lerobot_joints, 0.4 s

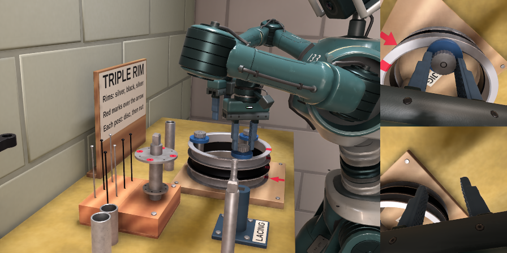R joints 113 48 -111 121 -78 79 95, 377 -174 143, 0 0 -100, -42 -91 0, 49. L joints 106 31 -99 135 -80 81 -141, 270 83 136, -1 2 -100, 90 45 0, 34. Torso joints 449. Base. Camera 176 1013 456, 24 -93 -29, -96 -26 4
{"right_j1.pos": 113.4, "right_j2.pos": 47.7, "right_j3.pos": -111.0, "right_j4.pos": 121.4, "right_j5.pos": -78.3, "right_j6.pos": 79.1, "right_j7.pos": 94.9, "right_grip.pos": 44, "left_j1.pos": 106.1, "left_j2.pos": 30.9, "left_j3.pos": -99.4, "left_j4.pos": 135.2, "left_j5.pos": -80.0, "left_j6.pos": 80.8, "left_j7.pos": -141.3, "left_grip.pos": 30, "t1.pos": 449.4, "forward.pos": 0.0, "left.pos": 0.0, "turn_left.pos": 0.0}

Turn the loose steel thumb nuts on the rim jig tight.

{"right_j1.pos": 113.4, "right_j2.pos": 47.7, "right_j3.pos": -111.0, "right_j4.pos": 121.4, "right_j5.pos": -78.3, "right_j6.pos": 79.1, "right_j7.pos": 94.9, "right_grip.pos": 44, "left_j1.pos": 105.8, "left_j2.pos": 31.1, "left_j3.pos": -99.5, "left_j4.pos": 134.8, "left_j5.pos": -79.8, "left_j6.pos": 80.6, "left_j7.pos": -141.9, "left_grip.pos": 44, "t1.pos": 449.3, "forward.pos": -0.1, "left.pos": 0.0, "turn_left.pos": 0.0}
